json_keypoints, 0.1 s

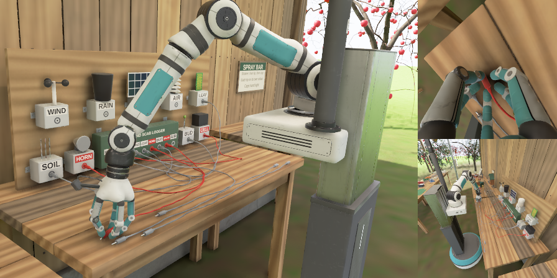R 358 538 18, 0 18 -98, 3 -98 -18, 29, tips 0 -22 146, 22 -7 147, 13 18 147, -13 18 147, -22 -7 147. Base. Camera -370 1099 514, 58 -78 -25, -79 -60 6
{"arm": {"points": [358.1, 516.0, 136.1, 357.2, 562.0, 22.7, 358.7, 514.2, 13.7], "thumb": [0.0, -22.1, 145.8], "index": [21.9, -7.1, 146.9], "middle": [13.0, 18.2, 146.6], "ring": [-13.2, 18.2, 146.6], "little": [-21.8, -7.2, 146.8]}, "base": [0.0, 0.0, 0.000]}

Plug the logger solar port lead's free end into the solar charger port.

{"arm": {"points": [357.7, 515.4, 131.1, 355.9, 563.6, 19.1, 357.1, 521.7, 9.3], "thumb": [0.0, -24.1, 146.8], "index": [17.2, -5.2, 146.9], "middle": [10.2, 14.6, 146.6], "ring": [-10.5, 14.6, 146.7], "little": [-17.1, -5.3, 146.7]}, "base": [0.1, 0.0, 0.000]}
